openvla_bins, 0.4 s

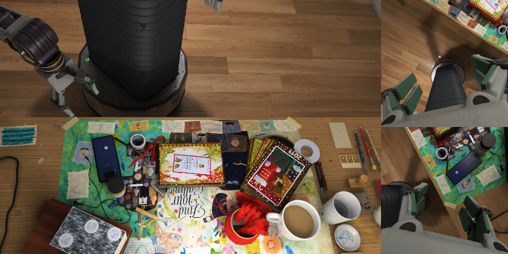R -318 -81 987, 15 51 85, -65 70 -30, 81. L 102 -371 992, -11 47 88, -66 63 -42, 112. Camera 1028, 11 -47 -88

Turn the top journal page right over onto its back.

185 177 134 124 144 119 161 128 128 128 128 128 128 255
